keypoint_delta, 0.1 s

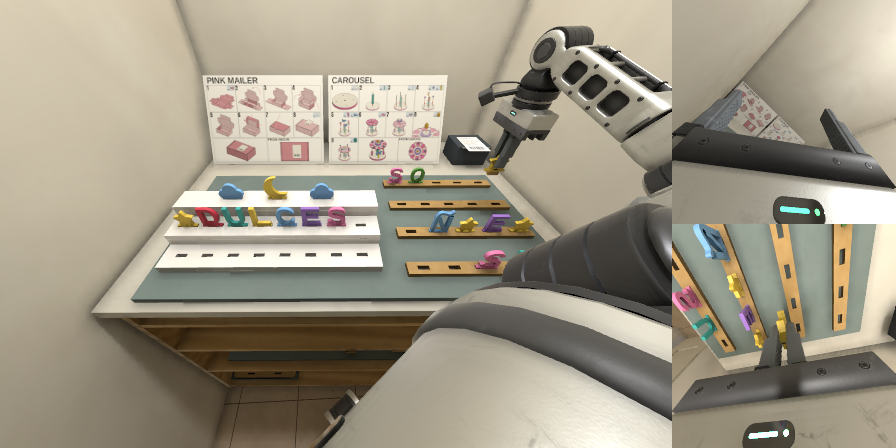R 385 260 484, 1 100 1, 0 -1 100, 9. L -323 -328 196, -9 14 99, 81 -56 16, 110. Base. Head -38 44. Camera 435, 0 69 72, 100 0 0

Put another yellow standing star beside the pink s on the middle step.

R440500482498500507498500490 L500500500 B500500500
